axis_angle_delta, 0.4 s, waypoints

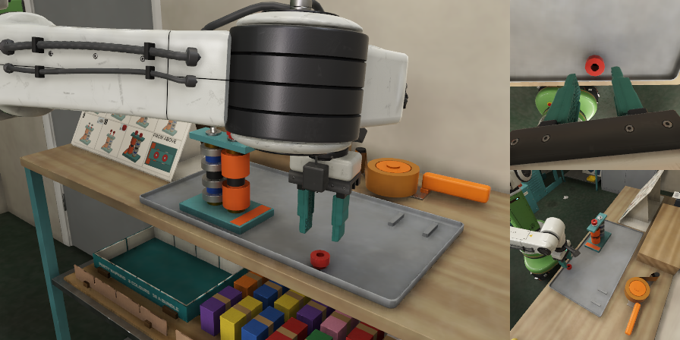R 756 -139 74, 0 0 -100, 35 -94 0, 42. Camera 248 -585 432, 60 71 -37, 76 -64 0

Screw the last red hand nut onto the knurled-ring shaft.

position: 0.1 0.0 -5.2; rotation: -0.32 0.07 -0.94 0.1
